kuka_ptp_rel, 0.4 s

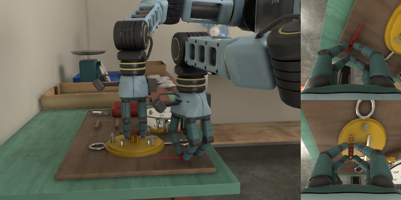R joints 97 3 -109 79 -79 73 -17, 459 50 64, 0 0 -100, 0 -100 0, 9, tips 19 -12 130, 19 13 130, -19 12 130, -19 -13 130. L joints 64 49 -81 129 -110 92 14, 342 131 36, 0 0 -100, 42 -91 0, 8, tips 18 12 131, 19 -12 130, -19 -7 131, -19 4 131. Torso joints 652. Base. Camera 472 781 290, -7 -98 -21, -100 7 -2

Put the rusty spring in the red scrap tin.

R: PTP_REL {A1 0.64, A2 1.18, A3 0.21, A4 1.30, A5 0.15, A6 0.28, A7 0.04}
R: GRIP(0.0)
L: GRIP(0.0)
